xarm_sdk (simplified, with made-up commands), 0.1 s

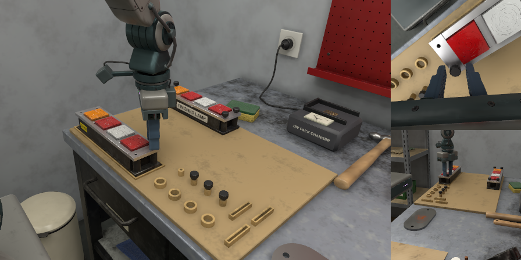R 431 155 80, 0 0 -100, 47 88 0, 30. Base. Camera 110 -321 415, 60 65 -48, 75 -66 5
arm.set_servo_cartesian([430.7, 155.4, 79.8, 180.0, 0.3, 151.9])
arm.set_gripper_position(233)
base.move(0.0, 0.0, 0.0)

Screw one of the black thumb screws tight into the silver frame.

arm.set_servo_cartesian([430.7, 154.5, 79.7, 180.0, 0.3, 180.9])
